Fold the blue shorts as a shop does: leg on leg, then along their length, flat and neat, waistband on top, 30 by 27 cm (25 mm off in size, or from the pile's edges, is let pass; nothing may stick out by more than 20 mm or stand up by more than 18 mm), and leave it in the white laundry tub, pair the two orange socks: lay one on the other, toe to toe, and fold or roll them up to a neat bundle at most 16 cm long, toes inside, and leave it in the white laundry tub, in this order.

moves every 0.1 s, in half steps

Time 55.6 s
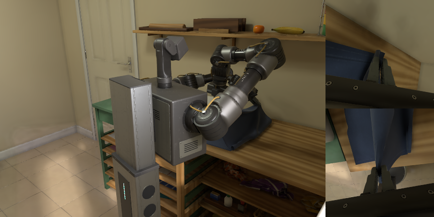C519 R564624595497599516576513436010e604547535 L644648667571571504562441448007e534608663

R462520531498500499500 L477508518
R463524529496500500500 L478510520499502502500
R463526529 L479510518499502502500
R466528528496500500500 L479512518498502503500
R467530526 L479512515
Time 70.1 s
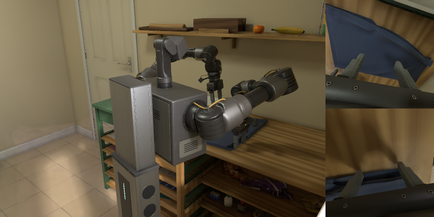C519 R594671583500600500436500423079e619575535 L575635647511599491564500576070e509561673

R515490488
R515488488
R514476492e500476486
R510462499
R510452504
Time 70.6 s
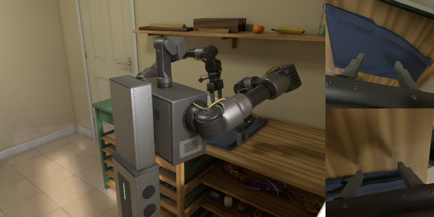C519 R597666581500600500436500423079e620571531 L575635647511599491564500576070e509561673

R508454503
R506470501
hold
hold
R500500500
hold
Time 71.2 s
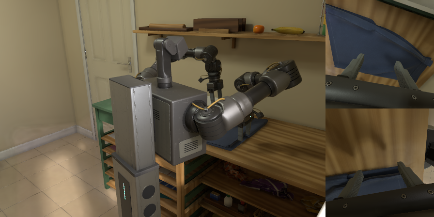C519 R598660582500600500436500423079e619567529 L575635647511599491564500576070e509561673

R501500510501500503510 L502502501500500500520
R503502530502500504500 L508510503e504500498
R505502545504500505500 L511518505498500499500e504500498
R505504553504500505500 L515522507e506504499
R503502552504500505500 L516524508497500498500e507508500
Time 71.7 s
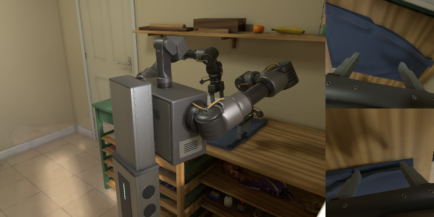C519 R599660591497600502436500423089e618568533 L577638648511599490564500577090e510561673

R503502552504500505500 L519526507
R503502552506500506500 L521528508498500496500
R506504551506500506500 L522530509
R505502553506500506500 L523534512498500496500
R505502553504500505500 L524534510498500496500
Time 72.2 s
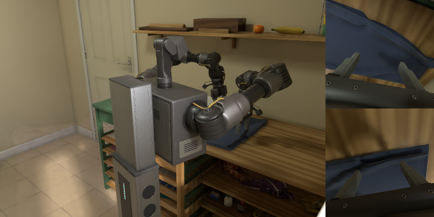C519 R600661604492599506436499423089e615572540 L582646651514598488565500576090e513566673

R503502552505500503500 L521534511
R503502552507500504500 L522532509498500496500
R506502551506500506500 L524532510
R506502551506500506500 L524532510498500496500
R505502553504502505500 L522532509498500496500
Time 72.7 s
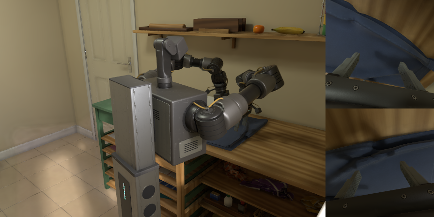C519 R601661616487599510436500423089e610575548 L588654653516598486565500576090e517572673

R503502552504500505500 L520532510
R503502552504500505500 L518528509499500497500
R504502550507500504500 L519526507499500497500
R506502551507500504500 L517524506
R505504553506500506500 L513520506498500499500
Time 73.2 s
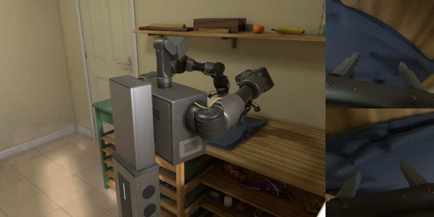C519 R602662628483598514436500423089e603579557 L592661655518597485564500576090e520578672

R501514543 L511524505
R496532526 L507538500
R497542508 L503544499
R508536495 L496536502
R515522488 L490522508
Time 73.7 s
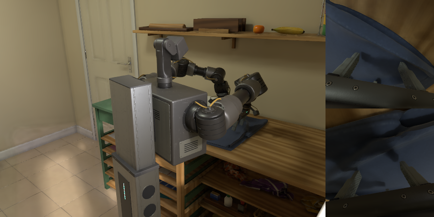C519 R603669633481597515436500423089e598586563 L594669656518597485564500576090e522584672

R518510483 L483510513
R521502482 L482502514502500501500
R523498482 L482500514
R523498482 L484500514503500502500
R522500480 L483500513
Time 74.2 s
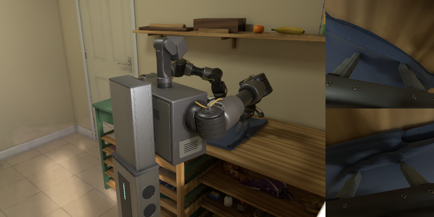C519 R608670629482597515436500423089e603586559 L590670659517597486564500576090e519584675

R521500482 L483500513502500504500
R523500482 L482500514
R523500482e515490483 L484500514
R522500480 L484500514502500504500
R522500480 L482500514
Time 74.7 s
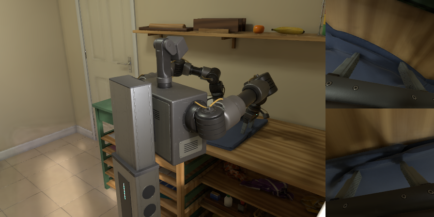C519 R614670624482597515436500423089e606585555 L585670663514598487564500576090e516584676

R522500480 L483500513503500502500
R523500479 L483500513503500502500
R522500480 L483500513
R522502480 L484502514501500503500
R523504482 L483502515501500503500
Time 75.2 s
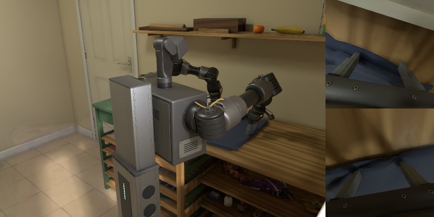C519 R619670620482597515436500423089e610585551 L581671666513599489564500576090e514583678

R523504482 L484502514502500504500
R523502482 L483500513
R522502480 L483500513503500502500
R522502480 L482500514
R518498483 L482500514502500504500
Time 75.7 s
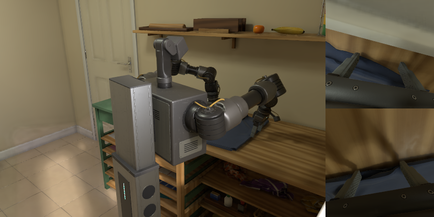C519 R625671615482597515436500423089e613585548 L577671670511599491564500576090e511583679

R514494485 L483500513
R513490487 L484494511
R510488487 L485484509502500501500
R505480489 L487470501
R499466490 L492458490e489468498
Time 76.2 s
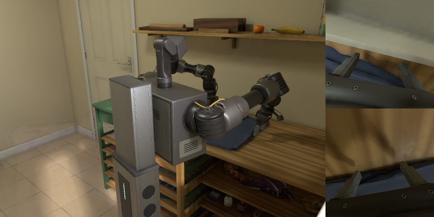C519 R627668612482597515436500423089e615583545 L573667672510599492564500576090e508581680

R498456492 L496452483e493460493
R495452492 L497450482e495454490
R494462494 L498460485e495468492
R497478498 L498478492
hold
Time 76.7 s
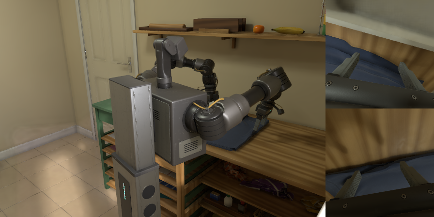C519 R626659610482597515436500423089e615576542 L572658669510599492564500576090e507573679

hold
hold
hold
hold
Re506522501
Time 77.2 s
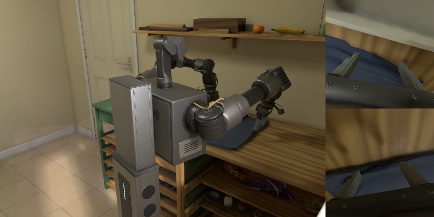C519 R626659611482597515436500423089e615576542 L572658669509599492564500576090e507573679

hold
R499502497500500500460e508528498 L501500498500500500460
R492500495500496500460e508522495 L507500497502506501460
R480498490501490498460e508508491 L512498496503512499460
R473496490499484497467 L519496496504518498460
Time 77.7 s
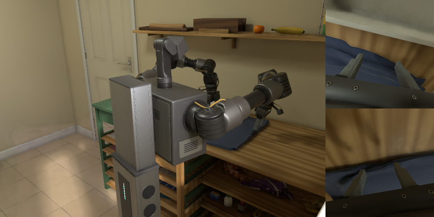C519 R624659610482597515439501421057e617581541 L574658668509599493568499573066e508572678

R467496489500480496500 L520498494506522499473
R464496489500478496500 L522496495506526499500
R462496486502478497500 L525498494507528497500
R461496487501476498500 L528498494507528497500
R456496487499474497500 L527498495508530498500
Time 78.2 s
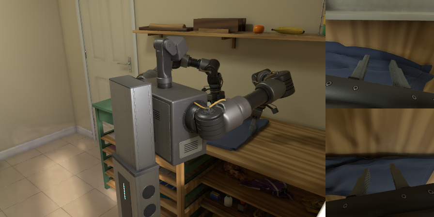C519 R615658607482598512456503410046e618579538 L580658667509599496583494555046e514571674

R453496489500472496500 L527498495508532498500
R451496491500472496500 L527500495508532498500
R450498493500472496500 L528500494508534498500
R450498493500470496500 L529500495508536498500
R447500495501468494500 L528500496509536496500
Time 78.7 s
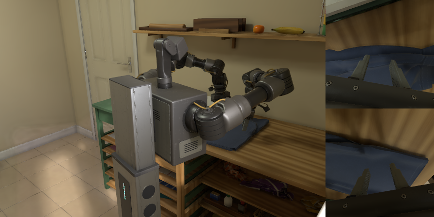C519 R603658605484598508480505402046e617577538 L587658666510599500595490528046e520570669

R446498497501468494500 L527500498509538496500
R444500498500468496500 L527500498509538496500e523488479
R446500499500468496500 L527502498508538498500
R445502501500466496500 L527502498511538497500
R444502503500466496500 L526504500511538497500
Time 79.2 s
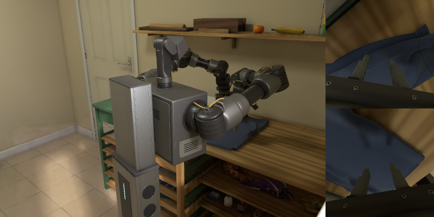C519 R589658605487599505508506400046e614574543 L594658665513599504599487495046e525568665

R445502506501468494500 L525502501509540496500
R445504508501468494500 L525504501508540498500e511512493
R444504510501468494500 L523504500509538496500e512514496
R445504513500468496500 L522506502509538496500
R447504514500468496500 L521504504509536496500
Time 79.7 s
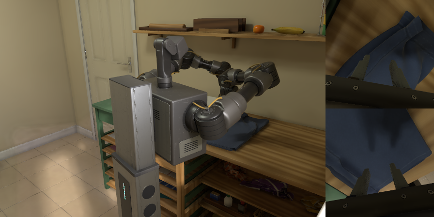C519 R575659607491600503535506407046e607572551 L600659666517598507591486462046e528570662

R448506515500468496500 L520504503508536498500e509514496
R450506516500470496500 L520504503508536498500
R452506517500472496500 L517506506508534498500
R453506518500472496500 L516506505508532498500
R455506519501472494500 L513506506508532498500
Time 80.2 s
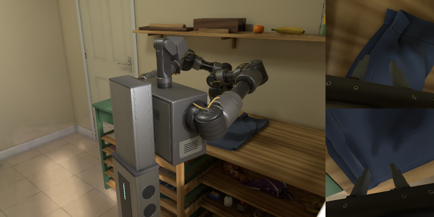C519 R563660611494600501558504418046e597571559 L604661667521597508576489436046e530572661

R458506518502474497500 L514506504508530498500e502514504
R460506520502476497500 L511506505507528497500e500516507
R465508518500478496500 L510506506506526499500
R468508518500480496500e458494526 L510504506506524499500
R469506516500482496500 L508504505506522499500
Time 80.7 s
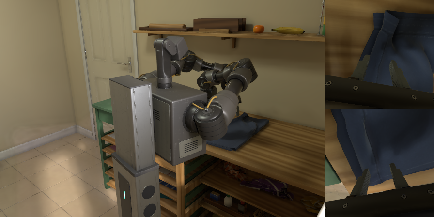C519 R554662616498600501573502431046e587571566 L607662668524597508559492420046e531574661

R473504514501484498500 L506504501504518498500e499510506
R483502508 L503504502504512498500
hold
R499500502
hold
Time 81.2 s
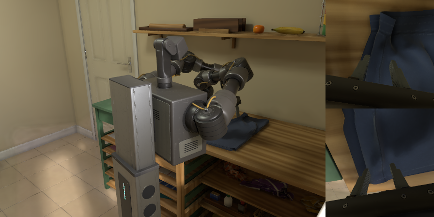C519 R551663618498600501576502436046e583570569 L608663669526596508553493415046e531575662

hold
hold
R501504498 L501504498
R501508498 L501508498502500501500
R503514499 L504512498
R503516499 L504514498503500502500
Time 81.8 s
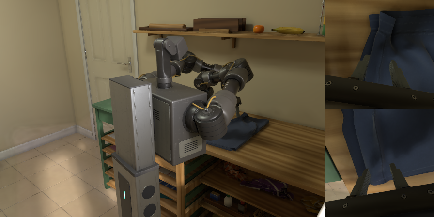C519 R551664618498600501576502436046e584571569 L608664668525596509553494415046e532576662

R502518497499500497500 L504518498503500502500
R502518497 L501518498503500502500
R502520497 L502518497503500502500
R501520498 L504518498503500502500
R501520498 L504518498503500502500
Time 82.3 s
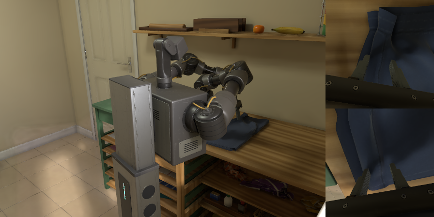C519 R552668617500600501576501435046e584575570 L608668668524596511553497415046e534578660

R503518499 L504516498503500502500
R503514499498500499500 L502514497503500502500e509520496
R501510498 L501512498e508520498
R501506498 Le503514502
hold
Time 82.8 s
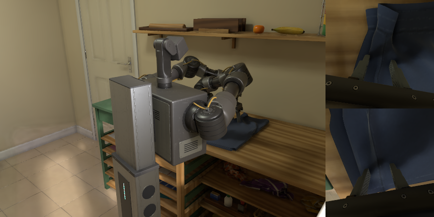C519 R552672617500600500576500435046e584577571 L609672668522597514553500415046e536582659

hold
hold
hold
R498500499500500500495 L500500500500500500495
hold
hold
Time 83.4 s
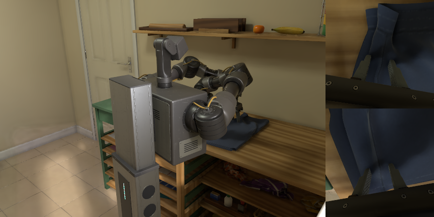C519 R552672617500600500576500435040e584577571 L609672668522597514553500415041e536582659

hold
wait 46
R500500500500500500495 L500500500500500500495
hold
L501500498500500500495
hold
